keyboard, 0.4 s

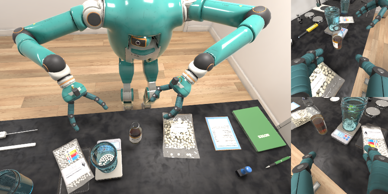R -190 584 330, 50 71 -50, -71 0 -71, 123, tips 0 -70 147, 12 70 148, -12 70 148. L 91 542 358, -63 64 -44, -54 4 84, 81, tips 0 50 146, 12 -49 147, -12 -49 147. Camera 683, 5 80 60, 100 -6 0

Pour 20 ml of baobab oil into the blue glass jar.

R> d70 r3 w25 e5 x7 thumb 0 2 -2 index 0 -4 -1 middle 0 -4 -1 L> a6 r7 w42 i3 e2 l2 z7
